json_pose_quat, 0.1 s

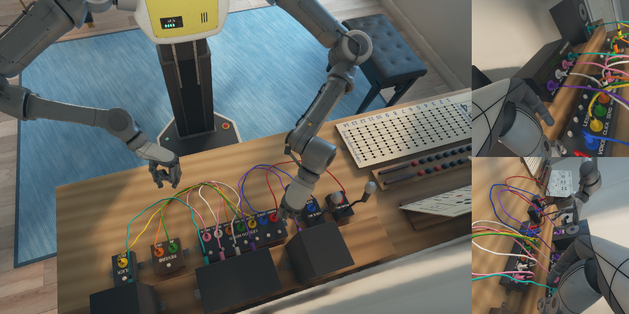R 572 -175 248, 56 -14 -82, 33 94 6, 13, tips 15 30 134, 16 72 136, 7 47 80, -11 43 72. L 725 157 176, 4 -15 -99, -75 65 -13, 13, tips 15 -30 134, 16 -72 135, 7 -46 80, -11 -43 71. Base. Camera 947 -97 1074, -44 16 -88, 28 96 4
{"right": {"position": [0.572, -0.175, 0.248], "rotation": [0.300, 0.170, 0.938, -0.021], "gripper": 0.013, "thumb": [0.015, 0.030, 0.134], "index": [0.016, 0.072, 0.136], "middle": [0.007, 0.047, 0.080], "ring": [-0.011, 0.043, 0.072]}, "left": {"position": [0.725, 0.157, 0.176], "rotation": [0.014, 0.414, -0.907, 0.075], "gripper": 0.013, "thumb": [0.015, -0.030, 0.134], "index": [0.016, -0.072, 0.135], "middle": [0.007, -0.046, 0.080], "ring": [-0.011, -0.043, 0.071]}, "base": [0.000, 0.000, 0.000]}

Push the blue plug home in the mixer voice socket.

{"right": {"position": [0.569, -0.220, 0.248], "rotation": [0.284, 0.188, 0.940, -0.020], "index": [0.016, 0.072, 0.135]}, "left": {"position": [0.725, 0.150, 0.163], "rotation": [0.075, 0.459, -0.881, 0.090], "index": [0.016, -0.071, 0.135], "middle": [0.007, -0.047, 0.079], "ring": [-0.011, -0.044, 0.071]}}
